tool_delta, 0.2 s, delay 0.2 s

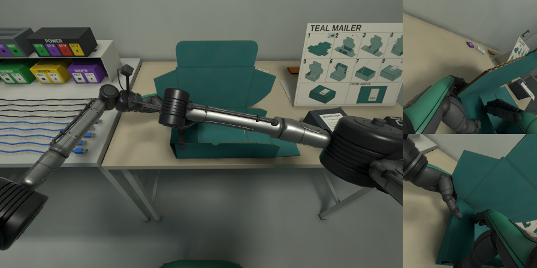R -40 424 367, -1 100 2, 27 -2 96, 96, tips 17 -13 122, 21 106 124, 4 106 125, -13 107 122, -28 104 102. L -71 420 448, 86 38 -35, -25 -27 -93, 64, tips 12 -6 124, 21 -85 125, 4 -86 126, -12 -86 121, -27 -87 109. Base. Head 0 42. Camera 1280, 0 76 64, 100 0 0

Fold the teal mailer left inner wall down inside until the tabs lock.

R502501512522504496494t501504501i500500500m500500500r500500500l500500500 L490499498493496503485t483495497i500500500m500502499r499502501 B500500500 E501500
